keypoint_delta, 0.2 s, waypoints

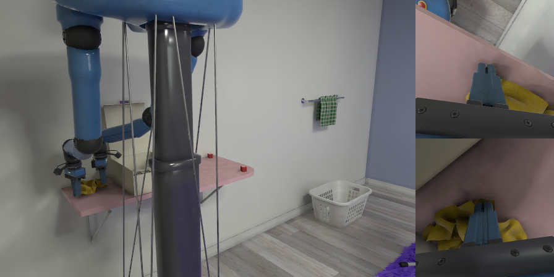R -535 513 1417, 2 100 1, 25 0 -97, 2. L -626 531 1311, 0 100 0, -81 0 58, 2. Base. Camera 556, 0 21 98, 100 1 0

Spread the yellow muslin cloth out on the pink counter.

R501494500499500504502500496 L500492499497501504504501498 B500500500
